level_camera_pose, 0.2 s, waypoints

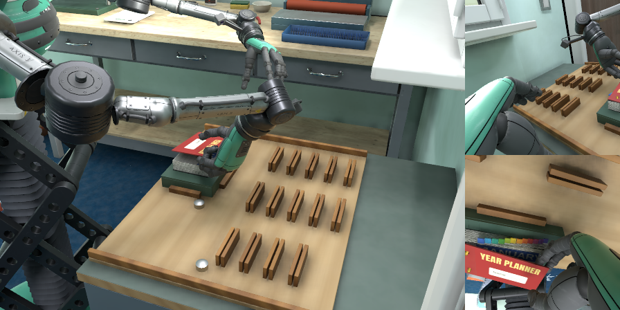R -60 475 818, -76 24 61, 2 94 -34, 32, tips 15 24 124, 24 70 125, 6 72 126, -10 40 66, -21 39 60. L 64 443 1108, -11 78 -62, -59 45 67, 96, tips 15 12 123, 21 -106 124, 4 -106 125, -13 -107 122, -28 -104 102. Base. Camera 580, 0 52 86, 100 0 0
R485619454424524561502594466032t500500500i500500500m500500500r500500500l500500500 L516611527489578438441545567096t500500500i500500500m500500500r500500500l500500500 B500500500

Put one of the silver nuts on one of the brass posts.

R483618451424524561502594466031t500501500i501500500m500499500
